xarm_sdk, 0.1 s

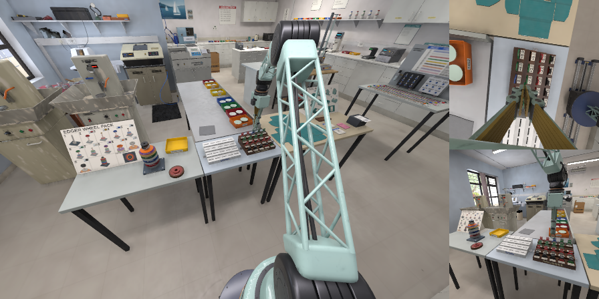R 922 -374 180, 0 1 -100, -100 0 0, 2. Camera 60 182 786, 72 -25 -65, -33 -94 0
arm.set_servo_cartesian([922.5, -373.8, 179.6, 179.7, 0.7, -90.1])
arm.set_gripper_position(9)

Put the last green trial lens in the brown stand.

arm.set_servo_cartesian([917.8, -428.2, 176.6, 180.0, 0.0, -90.2])
arm.set_gripper_position(0)
